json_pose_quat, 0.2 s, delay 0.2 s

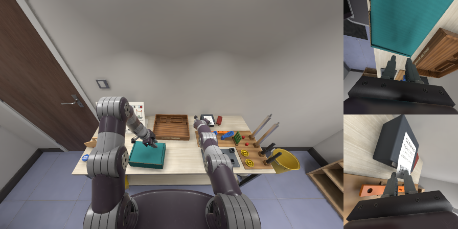R 733 -338 82, 51 -62 -59, 41 -43 80, 20. L 468 118 178, 7 -38 -92, 100 9 4, 28. Base. Camera 43 0 898, 71 0 -71, 0 -100 0
{"right": {"position": [0.733, -0.338, 0.082], "rotation": [0.428, 0.833, 0.319, 0.142], "gripper": 0.020}, "left": {"position": [0.468, 0.118, 0.178], "rotation": [0.156, 0.665, 0.721, -0.119], "gripper": 0.028}, "base": [0.000, 0.000, 0.000]}

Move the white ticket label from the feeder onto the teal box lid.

{"right": {"position": [0.731, -0.338, 0.084], "gripper": 0.000}, "left": {"position": [0.467, 0.118, 0.178]}}
